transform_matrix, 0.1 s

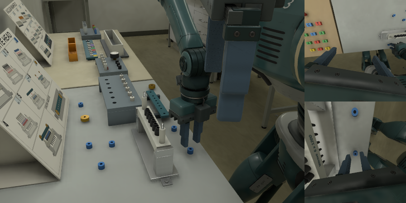R 270 25 41, 0 0 -100, -82 -57 0, 28. L 273 352 341, 0 0 -100, 0 -100 0, 110. Base. Camera 325 633 458, 7 -89 -46, -100 -7 0
right matrix: 0.570 -0.821 0.002 0.270 -0.821 -0.570 -0.002 0.025 0.003 0.000 -1.000 0.041; gripper: 0.028
left matrix: 1.000 0.002 0.001 0.273 0.002 -1.000 0.000 0.352 0.001 0.000 -1.000 0.341; gripper: 0.110
base: 0.000 0.000 0.000

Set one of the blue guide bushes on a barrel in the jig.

right matrix: 0.572 -0.820 0.002 0.270 -0.820 -0.572 -0.001 0.024 0.002 -0.001 -1.000 0.039; gripper: 0.029
left matrix: 1.000 0.002 0.001 0.273 0.002 -1.000 -0.001 0.351 0.001 0.001 -1.000 0.341
